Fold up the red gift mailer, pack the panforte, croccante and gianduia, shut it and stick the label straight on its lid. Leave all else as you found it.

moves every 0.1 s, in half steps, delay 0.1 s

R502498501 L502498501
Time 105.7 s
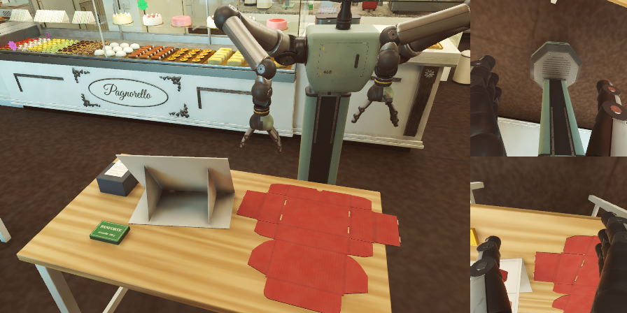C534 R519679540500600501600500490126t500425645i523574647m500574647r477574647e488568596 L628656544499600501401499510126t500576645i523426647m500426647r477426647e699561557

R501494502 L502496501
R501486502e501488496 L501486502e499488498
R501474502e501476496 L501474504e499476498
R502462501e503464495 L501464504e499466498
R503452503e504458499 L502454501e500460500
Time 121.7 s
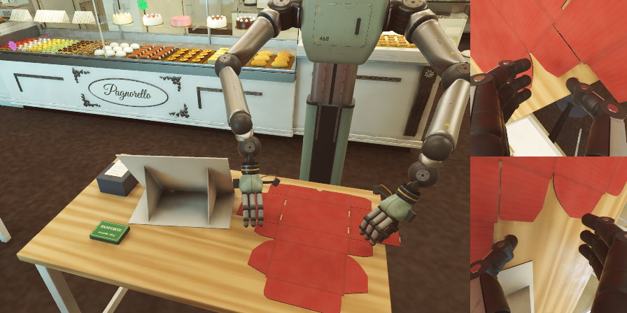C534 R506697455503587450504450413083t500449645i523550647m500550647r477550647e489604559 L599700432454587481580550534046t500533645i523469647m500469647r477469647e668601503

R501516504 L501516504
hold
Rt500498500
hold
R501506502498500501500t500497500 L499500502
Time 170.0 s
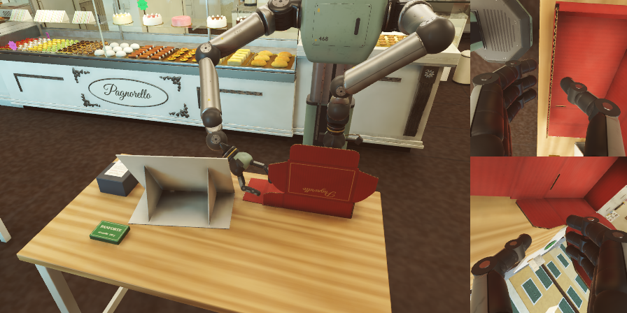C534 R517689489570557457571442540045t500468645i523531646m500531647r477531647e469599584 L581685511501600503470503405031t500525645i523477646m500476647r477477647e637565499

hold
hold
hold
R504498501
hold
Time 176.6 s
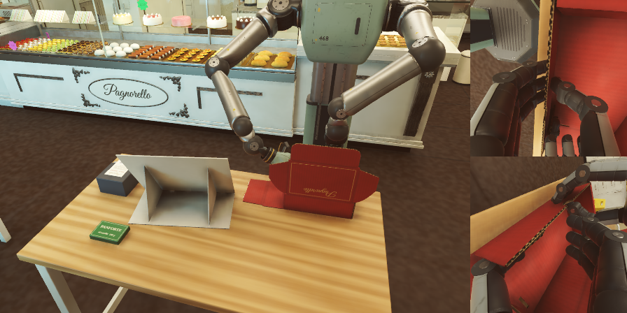C534 R557696509583553483544419461045t500468645i523531646m500531647r477531647e477612582 L581699510504598517474517405000t500509643i523495646m500495646r477495646e636579500

R409474500469486507500i500496500m500496500 L503506503500500500500
R408478505472486506500t500507498m500497499r500497499
R410486512480490503500t500515495i500492498m500492498r500492498
R412494520487494499500t500500501i500499500m500499500r500500501
R412504526495496495500t500496502m500502501r500502501
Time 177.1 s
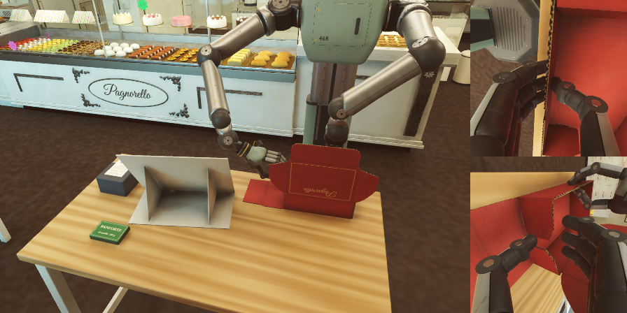C534 R532691510583552479550415486026t500479642i523524645m500523645r477523645e469603587 L581699510504598517475517405000t500509643i523495646m500495646r477495646e636579500

R413508530498498494500r500503501 L502504501
R411510531498500494500 L500488494508500498500
R415514530498500494500 L498472486513500496500
R426532525 L495460483516500498500
R441548520 L497458482515500496500
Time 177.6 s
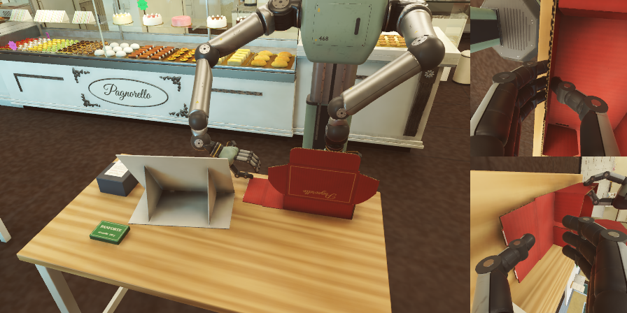C534 R507694518585547478546412488035t500473645i523526646m500526647r477526647e467601590 L580695508506597523475524406000t500509644i523495646m500495646r477495646e635578500

R466534513 L499458480515500496500
R495510504 L498462484515500496500
R524502497 L500474492510500497500
R544500494
R551498490
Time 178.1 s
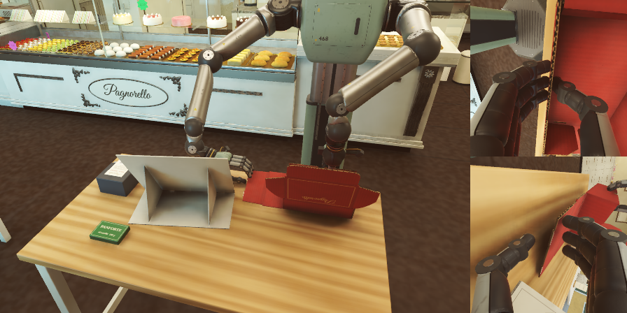C534 R504701519586547479546412488036t500472645i523526646m500526647r477526647e470605586 L579687504509593535476536410000t500510644i523495646m500495646r477495646e631574500

R547498489 L503502503498500501500
R529498494 L506520513490500503500
R513498501 L509538525483500505500
L510544528481500505500
L509542526483500505500
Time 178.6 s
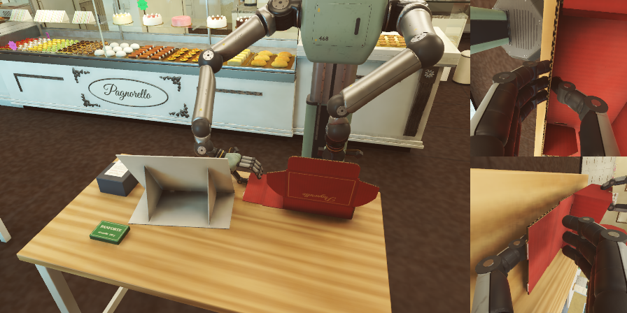C534 R512701517585547479546412488036t500472645i523526646m500526647r477526647e471606587 L580692507507596527475528407000t500510644i523495646m500495646r477495646e634576500

L507536519485500504500
L505530511488500503500
L504518505492500502500
hold
Rt500501499
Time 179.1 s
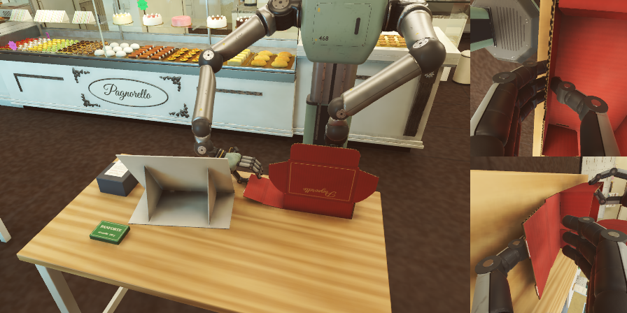C534 R512701517585547479546412488036t500472645i523526646m500526647r477526647e471606587 L581699510504599516475517405000t500509644i523495646m500495646r477495646e636580500

hold
R504492499
R519458493499502498500
R537422484499502496500
R550410472498502492500e479466514
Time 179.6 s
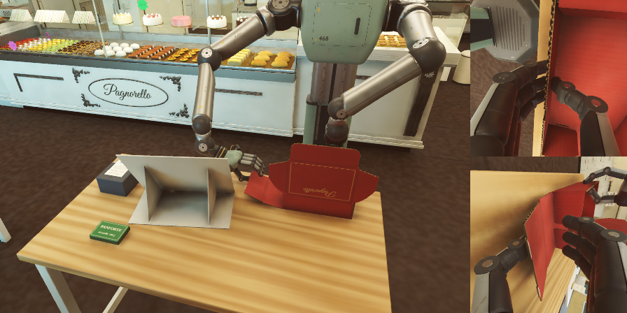C534 R514695516586546478545411488036t500472645i523526646m500526647r477526647e469605589 L581699510504599516475517405000t500509643i523495646m500495646r477495646e636580500

R555416460497500488500e493480498
R562428454495500483500t500502500e506504484 Le492500500
R571444449494500477500e518522476
R582468452493500473500e529540469
R585492462494500477500t500502500
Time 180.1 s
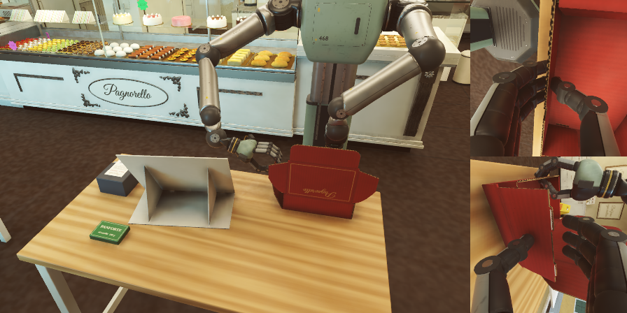C534 R531675504592532476531405492036t500472645i523526646m500526647r477526647e468602589 L581699510504599516475517405000t500509643i523495646m500495646r477495646e636579500

R556518478498500492500
R520534490501500510500
R498538501506500528500
R493532504511502539500t500496502
R499526504512502542500t500494502
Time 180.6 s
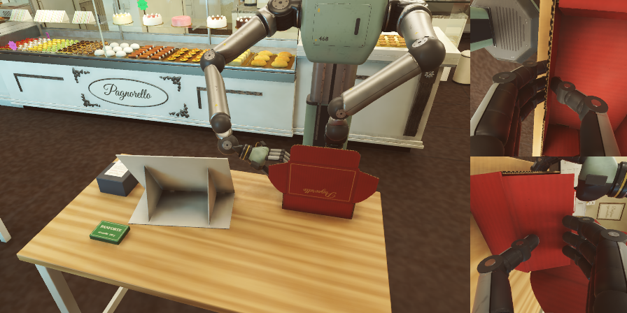C534 R539682500589538477537408490031t500477644i523526646m500526647r477526647e473607583 L581699510504599516475517405000t500509643i523495646m500495646r477495646e636579500

R506518500512500542500t500495502 Lt500477488r500516492
R510516499512498544500t500497500m500499500
R514514498512498544500t500499500m500498500
R514514498512500544500
R514514498512500544500
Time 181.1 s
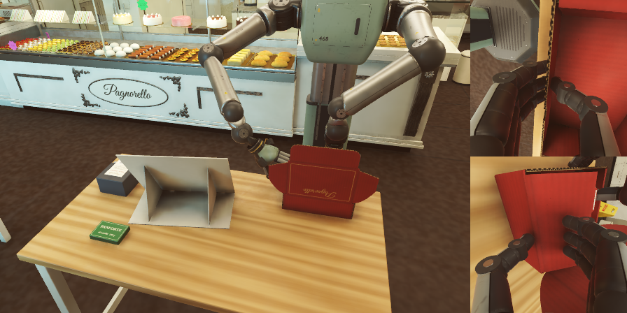C534 R540687500568571482569430482037t500472645i523526646m500527647r477526647e472599578 L581699510504599516475517405000t500509644i523495646m500495646r477495646e636579500

R512512499512500544500m500498500
R514512498512500544500e537478438
R512514499512500544500m500497500e547478429
R512516499512500544500m500497499
R512520499512500544500
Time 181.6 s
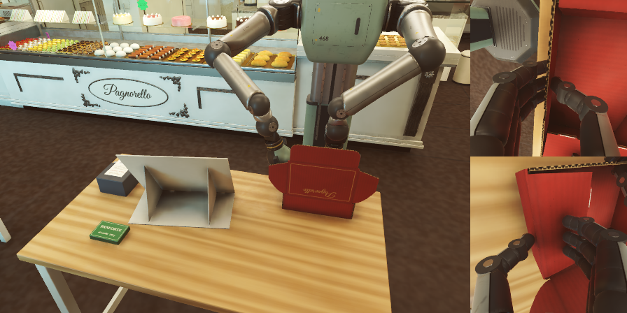C534 R543692499530595492592469475035t500472645i523526646m500525647r477526647e482592560 L581699510504599516475517405000t500509644i523495646m500495646r477495646e636579500

R510526499512498542500
R508534500511500539500
R506540500509500531500m500500501
R504528501505500519500m500500501
Rt500501499
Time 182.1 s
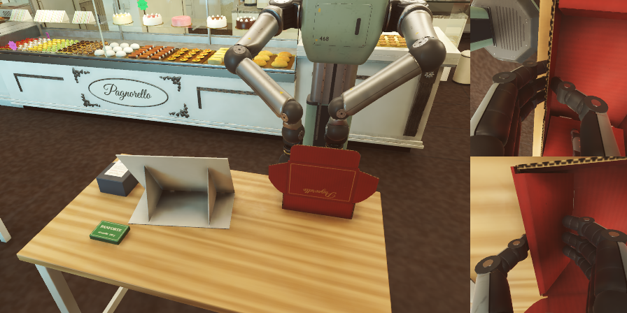C534 R544700499501600500597499475036t500471645i523526646m500525646r477526647e497593547 L581699510504599516475517405000t500509644i523495646m500495646r477495646e636579500

hold
Ri500500501m500500501
R501502502i500499501m500499500
R499504502499500498500t500500501i500495500
R497504503498500494500t500505499i500497499m500496499r500497499
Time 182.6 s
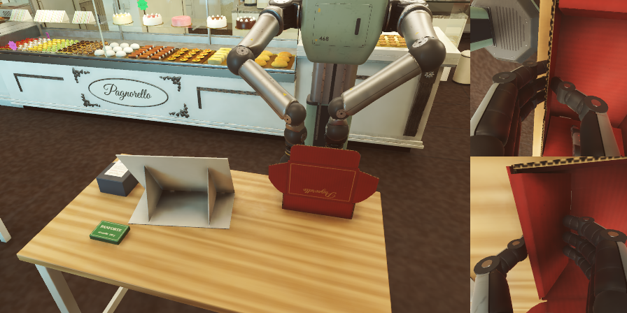C534 R544700499500600500597500474036t500472645i523526647m500526647r477526647e500594546 L581699510504599516475517405000t500509644i523495646m500495646r477495646e636579500

R495504504498500494500t500512497i500494498m500493498r500494499
R495502504498500494500t500507498i500497499m500496499r500496499
R497502503498500494500t500506499i500496499m500495499r500496500
R499502502498500494500t500505499i500495499m500494499r500495499
R497502503498500494500t500506499
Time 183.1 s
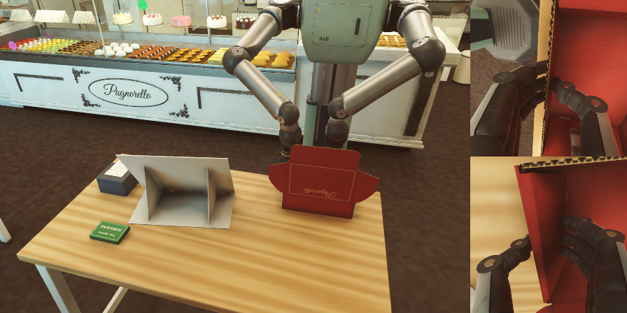C534 R543701499505600499597495474028t500477644i523523646m500523646r477523646e496595549 L581699510504599516475517405000t500509644i523495646m500495646r477495646e636579500

R497502503t500507498i500495499m500494499r500495499
R496502501499500496500t500507498i500495499m500494499r500495499
R496502501498500494500t500508498i500495499m500494499r500494499
R497502503498500492500t500508498i500495499m500494499
R495504504498500492500t500508498i500494499m500493498r500494499
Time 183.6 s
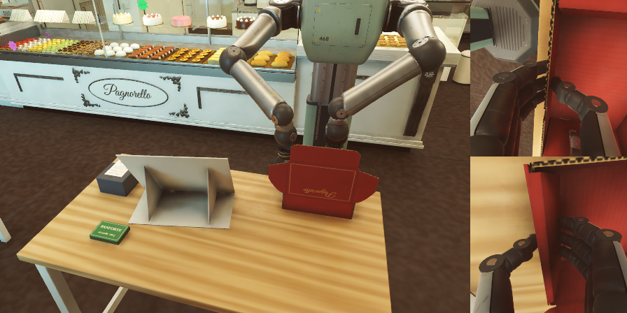C534 R542702500510599498596490475020t500481643i523519646m500519646r477519646e493595551 L581699510504599516475517405000t500509644i523495646m500495646r477495646e636579500

R495506504497500490500t500508498i500493499m500491498r500492498
R495506504497500488500t500509498i500492498m500490497
R497506503496500487500t500509497m500490497r500491497
R497506503496500487500t500510497i500492497m500490497
R497508503496500487500
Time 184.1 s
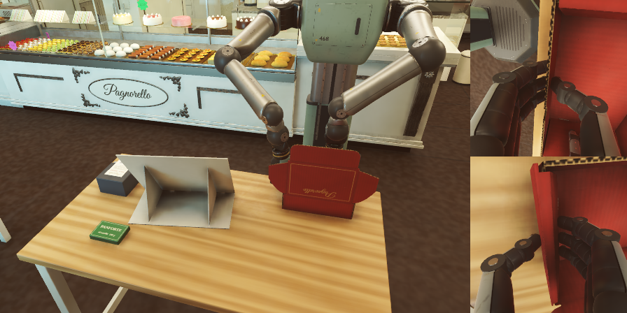C534 R541702500521598494594478475018t500483643i523519646m500519646r477519646e488596556 L581699510504599516475517405000t500509644i523495646m500495646r477495646e636579500

R497508503496500485500t500511497i500490497m500489496r500490497
R497508503497500482500
R497508503497500482500t500512496m500487495r500489496
R497508503495500483500i500488496r500488495
R497508503496500485500e488506518
